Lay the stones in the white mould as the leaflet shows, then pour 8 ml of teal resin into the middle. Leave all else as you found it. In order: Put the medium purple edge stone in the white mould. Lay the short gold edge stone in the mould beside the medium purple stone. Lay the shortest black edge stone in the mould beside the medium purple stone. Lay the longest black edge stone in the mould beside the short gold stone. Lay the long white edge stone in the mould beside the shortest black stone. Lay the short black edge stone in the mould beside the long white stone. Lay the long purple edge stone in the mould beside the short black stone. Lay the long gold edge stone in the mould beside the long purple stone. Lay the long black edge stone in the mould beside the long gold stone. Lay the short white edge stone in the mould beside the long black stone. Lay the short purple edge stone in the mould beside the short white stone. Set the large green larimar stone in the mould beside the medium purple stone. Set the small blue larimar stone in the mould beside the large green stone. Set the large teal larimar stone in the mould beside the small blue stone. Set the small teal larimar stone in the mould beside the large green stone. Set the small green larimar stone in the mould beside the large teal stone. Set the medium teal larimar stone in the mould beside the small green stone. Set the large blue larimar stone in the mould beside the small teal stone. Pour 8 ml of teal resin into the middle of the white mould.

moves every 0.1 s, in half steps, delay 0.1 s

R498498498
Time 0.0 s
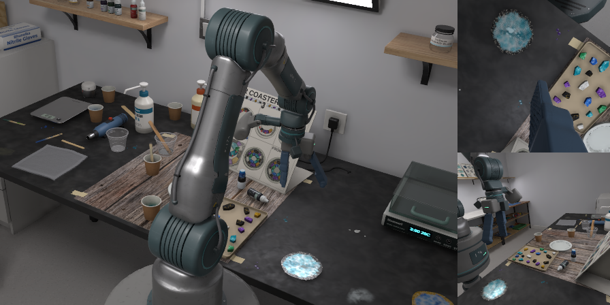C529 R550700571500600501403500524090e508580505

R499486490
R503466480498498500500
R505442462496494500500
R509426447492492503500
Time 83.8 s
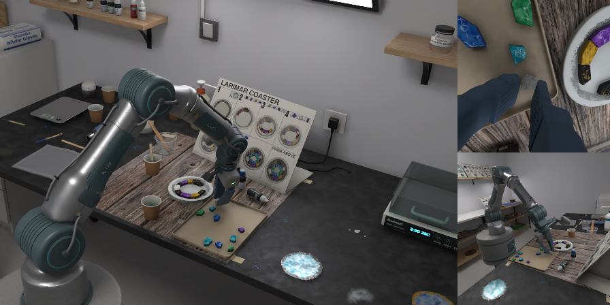C529 R506750626489596528459470586017e457632555

hold
R498498498502500502500
hold
hold
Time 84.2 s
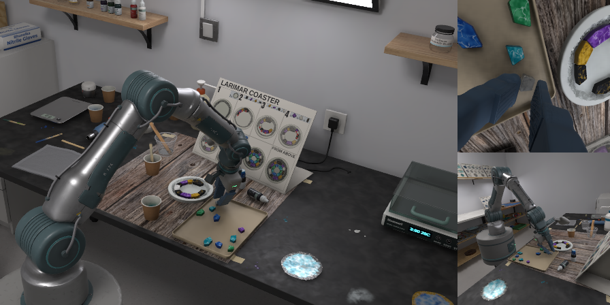C529 R505751626485594531459466585017e459633555

R496506502500496500500
R494514506500492500500
R494516506
R496512502
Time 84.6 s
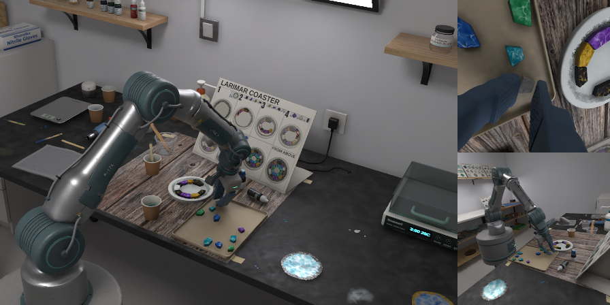C529 R505753627484594530457466583017e460634556

R498506498
R498502498
R498500498
R498498498500500498495
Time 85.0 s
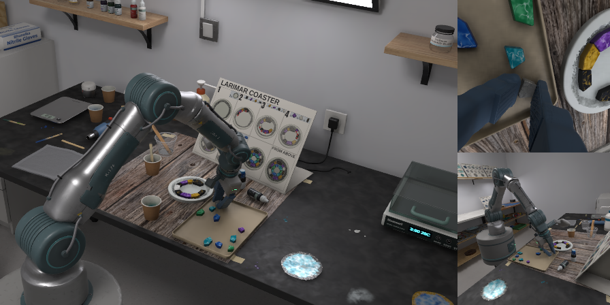C529 R505755627484594530456466583017e460635557

hold
R498498500500500500500
R498498498500500500505
hold
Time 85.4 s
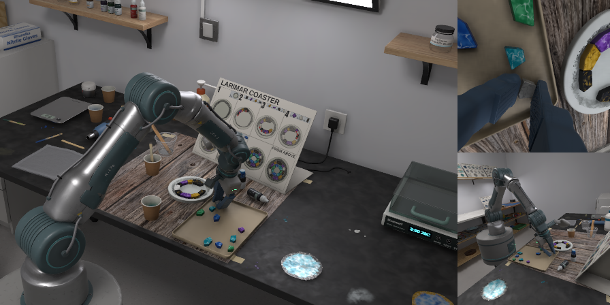C529 R505755627485594530456466583017e460635557

hold
hold
hold
R498494500500500500505
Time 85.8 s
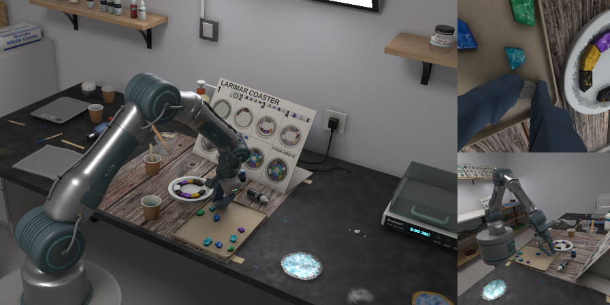C529 R505755627485594530456466583016e460635557

R498482500
R498470500500498500500
R494470504496490498500
R489480511494480496500
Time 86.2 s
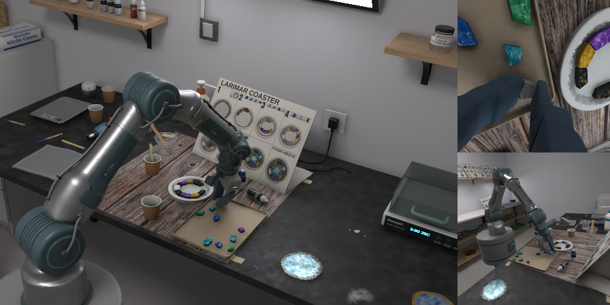C529 R505752627485594530456466583015e459634556

R481488519489466493500
R478490526485454489500
R472490532483442485500
R468492536485436481500
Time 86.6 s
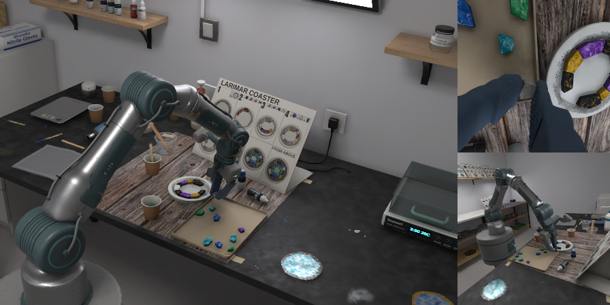C529 R502749631484597518435475572015e457636561

R466498538487434479500
R468504538489436479500
R472506534493442478500
R476506528497452482500
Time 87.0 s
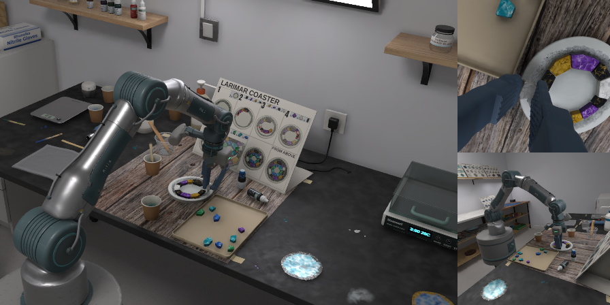C529 R495749640494600502406494534015e451639570

R479506519499464486500
R485506513499474490500
R491504509500484494500
R494504504502490496500
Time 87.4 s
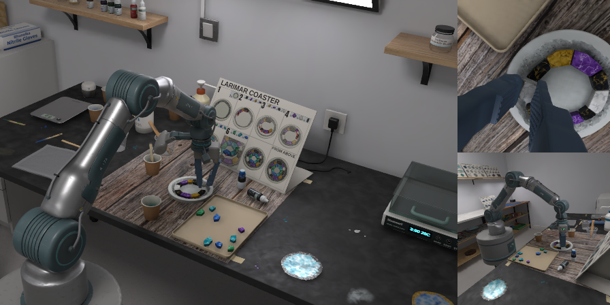C529 R491751645506600500400506505015e445640573

hold
hold
R498496498
hold
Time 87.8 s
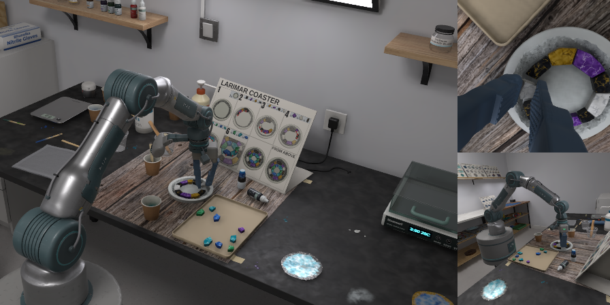C529 R491752645507600501400507500015e445639574

R498498498498500506500
R498498496498498532500
R498496496498496554500
R500496498501496542500
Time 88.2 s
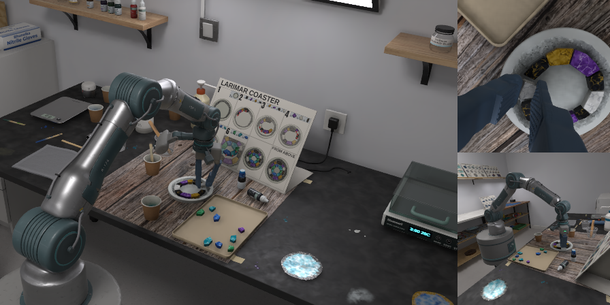C529 R490752645492600499400492499015e448642574

R498500498501498518500
R494502496
R496502498
R498502500
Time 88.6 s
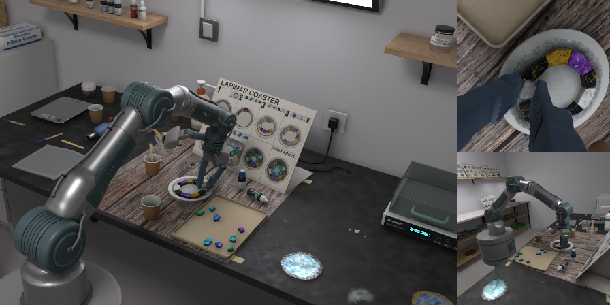C529 R490753645479598499402479497015e454648575

R500500498500500500514
R500498498500500498504
R498496498
R496484500
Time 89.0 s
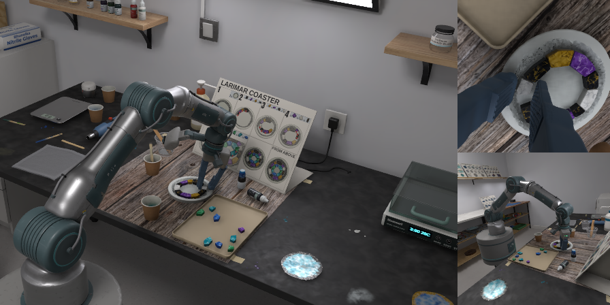C529 R490753645479598499402479498020e455648575

R500474496
R507476484500498502500
R516484467500492502497
R527488448500488502500
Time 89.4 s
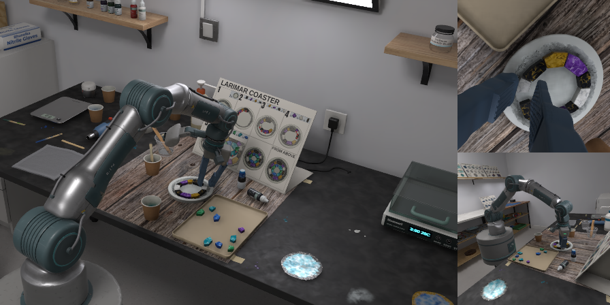C529 R492749643479598499402479496017e454646574

R534488432500484504500
R544490415498480506500
R550492404498476504500
R552494402498476504500
